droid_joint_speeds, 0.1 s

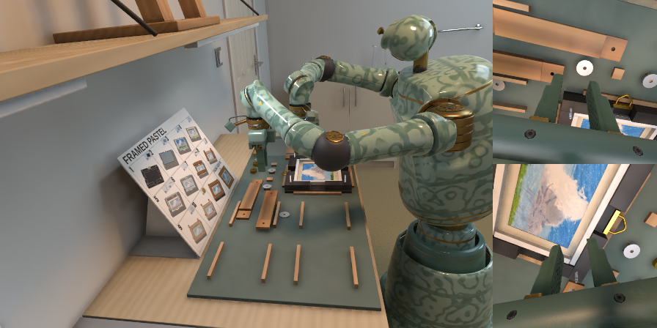R joints 122 4 -94 86 -106 106 -80, 486 48 94, -1 1 -100, 79 61 0, 30. L joints 103 31 -69 81 140 -141 -77, 596 191 101, -1 0 -100, -2 -100 0, 30. Torso joints 191. Base. Camera 414 1149 531, 22 -89 -40, -98 -19 -10

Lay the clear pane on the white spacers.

[-0.05, 0.53, -0.04, 0.02, -0.07, 0.19, 1.07, 0.73, -0.05, -0.17, 0.06, -0.09, -0.06, 0.11, 0.00, 0.73, 0.002, 0.000, 0.000, 0.00]
